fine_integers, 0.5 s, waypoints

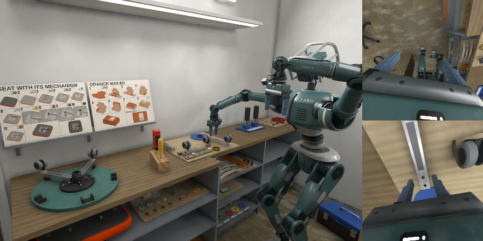R 419 -503 855, -1 0 -100, 92 38 -1, 47. L 430 213 1202, 0 0 -100, 0 -100 0, 110. Base. Camera 1118 1078 1408, -25 -93 -25, -97 26 1
41912,-50271,85541,-17429,-26066,92,4712,43043,21344,120194,31411,2,4,11000,0,0,0

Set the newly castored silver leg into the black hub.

41964,-50078,81141,-17587,-26005,201,4335,43058,21336,120271,31412,3,1,11000,6,1,0
